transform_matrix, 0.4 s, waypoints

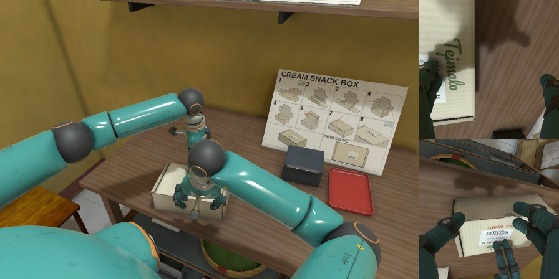R 407 -55 119, 28 21 -94, -15 97 18, 60, tips 0 -39 146, 12 38 147, -12 38 147. L 606 -4 106, 21 0 -98, 98 2 21, 126, tips 0 75 146, 12 -71 148, -12 -70 148. Base. Camera -38 -223 676, 77 22 -59, 25 -97 -4
right matrix: -0.949 -0.145 0.280 0.407 -0.086 0.973 0.214 -0.055 -0.303 0.179 -0.936 0.119; gripper: 0.060; thumb: 0.000 -0.039 0.146; index: 0.012 0.038 0.147; middle: -0.012 0.038 0.147
left matrix: -0.021 0.977 0.213 0.606 1.000 0.022 -0.001 -0.004 -0.005 0.212 -0.977 0.106; gripper: 0.126; thumb: 0.000 0.075 0.146; index: 0.012 -0.071 0.148; middle: -0.012 -0.070 0.148
base: 0.000 0.000 0.000

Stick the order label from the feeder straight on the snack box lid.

right matrix: -0.949 -0.145 0.279 0.415 -0.083 0.971 0.223 -0.125 -0.303 0.188 -0.934 0.159
left matrix: -0.022 0.971 0.237 0.589 1.000 0.023 0.001 0.022 -0.005 0.237 -0.972 0.146; thumb: 0.000 0.075 0.145; index: 0.012 -0.073 0.147; middle: -0.012 -0.074 0.147
